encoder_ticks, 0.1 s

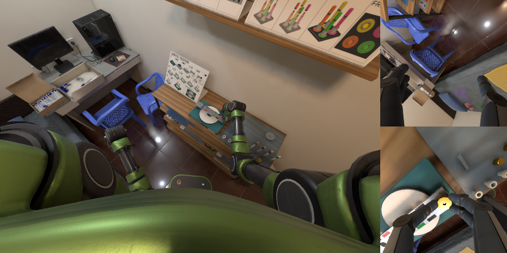R joints 2 15 76 18 -58 150, 608 -217 122, -5 -1 -100, -92 -38 6, 18, tips 0 -18 145, 12 17 146, -12 17 146. L joints 35 -18 124 -26 -106 -32, 327 462 215, 42 39 -82, -90 5 -44, 126, tips 0 75 145, 12 -74 147, -12 -74 147. Torso joints 816. Base. Camera 95 6 981, 44 4 -90, 8 -100 0
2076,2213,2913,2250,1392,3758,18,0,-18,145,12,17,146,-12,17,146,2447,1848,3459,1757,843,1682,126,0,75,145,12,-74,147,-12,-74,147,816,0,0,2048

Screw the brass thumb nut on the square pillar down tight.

2063,2202,2926,2168,1429,3902,19,0,-20,145,12,18,147,-12,19,146,2447,1848,3459,1757,843,1682,126,0,75,145,12,-74,147,-12,-74,147,816,0,0,2048
